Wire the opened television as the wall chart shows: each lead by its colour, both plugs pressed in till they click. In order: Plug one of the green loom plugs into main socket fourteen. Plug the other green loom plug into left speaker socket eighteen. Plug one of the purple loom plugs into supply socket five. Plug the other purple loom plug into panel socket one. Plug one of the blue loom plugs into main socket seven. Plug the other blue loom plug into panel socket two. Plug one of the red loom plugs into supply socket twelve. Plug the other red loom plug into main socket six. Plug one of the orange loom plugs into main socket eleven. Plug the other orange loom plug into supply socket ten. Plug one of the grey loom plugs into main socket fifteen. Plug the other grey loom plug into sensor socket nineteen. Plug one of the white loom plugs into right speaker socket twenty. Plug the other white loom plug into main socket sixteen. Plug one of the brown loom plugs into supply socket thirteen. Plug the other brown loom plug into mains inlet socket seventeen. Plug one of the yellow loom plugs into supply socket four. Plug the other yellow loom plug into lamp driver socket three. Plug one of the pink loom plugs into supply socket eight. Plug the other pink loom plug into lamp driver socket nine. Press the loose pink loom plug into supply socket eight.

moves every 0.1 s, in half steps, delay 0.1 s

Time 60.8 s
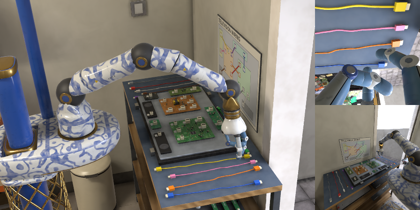C529 R555748586509599487594487470036t500529602i521512647m479512646e475654605

R501482517513438504500
R502484515511448502500
R502490510509462502500
R500496506506478500500
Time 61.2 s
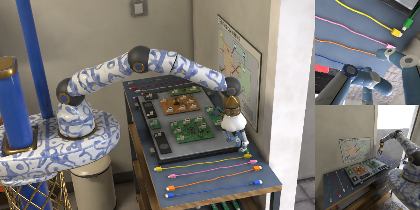C529 R556744590510599500598490515036t500529602i521512647m479512646e473654597

R499498504503490500500
hold
hold
hold
Rt500499501m499501500
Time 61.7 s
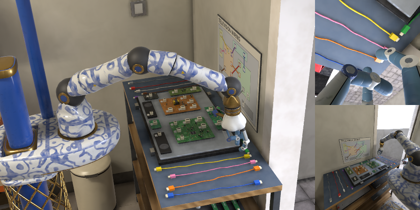C529 R556743590510599502597490520036t500529602i521512647m479512646e473654596

Rt500492514i507504502m492505503
Rt500465540i523513505m476514506
Rt500419547i540523502m461522503
Rt500401530i543524497m458524497
